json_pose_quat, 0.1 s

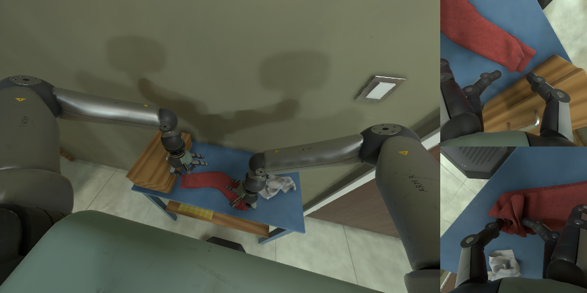R 381 -38 19, 3 4 -100, 61 79 5, 31, tips 0 -25 145, 23 99 133, 0 23 146, -23 102 129. L 425 260 102, 1 -1 -100, -68 74 -2, 44, tips 0 32 145, 23 -102 129, 0 -30 147, -23 -103 129. Base. Camera 128 19 727, 60 14 -79, 23 -97 0
{"right": {"position": [0.381, -0.038, 0.019], "rotation": [0.010, 0.320, 0.947, 0.023], "gripper": 0.031, "thumb": [0.000, -0.025, 0.145], "index": [0.023, 0.099, 0.133], "middle": [0.000, 0.023, 0.146], "ring": [-0.023, 0.102, 0.129]}, "left": {"position": [0.425, 0.260, 0.102], "rotation": [0.003, -0.364, 0.931, -0.008], "gripper": 0.044, "thumb": [0.000, 0.032, 0.145], "index": [0.023, -0.102, 0.129], "middle": [0.000, -0.030, 0.147], "ring": [-0.023, -0.103, 0.129]}, "base": [0.000, 0.000, 0.000]}

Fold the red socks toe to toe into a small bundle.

{"right": {"position": [0.382, -0.036, 0.017], "gripper": 0.023, "thumb": [0.000, -0.020, 0.145], "index": [0.023, 0.102, 0.129], "middle": [0.000, 0.019, 0.146], "ring": [-0.023, 0.103, 0.129]}, "left": {"index": [0.023, -0.103, 0.130]}}
